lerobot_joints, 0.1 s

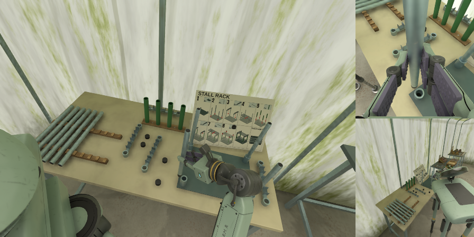R joints 63 78 -48 108 -43 94 -39, 598 36 231, -15 84 -53, 98 17 0, 18. Torso joints 569. Base. Camera 343 -230 781, 43 57 -70, 84 -53 9
{"j1.pos": 63.3, "j2.pos": 77.7, "j3.pos": -47.8, "j4.pos": 107.6, "j5.pos": -42.7, "j6.pos": 93.6, "j7.pos": -39.5, "grip.pos": 15, "t1.pos": 569.3, "forward.pos": 0.0, "left.pos": 0.0, "turn_left.pos": 0.0}

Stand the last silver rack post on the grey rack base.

{"j1.pos": 63.0, "j2.pos": 77.3, "j3.pos": -48.3, "j4.pos": 106.0, "j5.pos": -43.3, "j6.pos": 94.6, "j7.pos": -40.9, "grip.pos": 0, "t1.pos": 569.4, "forward.pos": 0.0, "left.pos": -0.2, "turn_left.pos": 0.0}
